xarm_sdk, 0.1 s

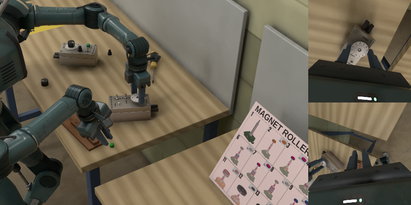R 463 -197 146, 32 18 -93, -39 -87 -30, 15. L 530 95 97, 0 0 -100, 53 -85 0, 51. Base. Camera 687 -1362 1247, -5 78 -63, 100 8 2
right.set_servo_cartesian([462.6, -196.6, 146.2, -161.9, -11.9, -27.9])
right.set_gripper_position(113)
left.set_servo_cartesian([529.7, 95.4, 96.7, 180.0, 0.1, 31.7])
left.set_gripper_position(394)
base.move(0.0, 0.0, 0.0)

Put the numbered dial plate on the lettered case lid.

right.set_servo_cartesian([462.7, -196.6, 146.2, -161.9, -11.9, -27.9])
left.set_servo_cartesian([529.1, 95.4, 86.1, 180.0, 0.1, 31.7])
left.set_gripper_position(369)
base.move(0.0, -0.2, 0.0)
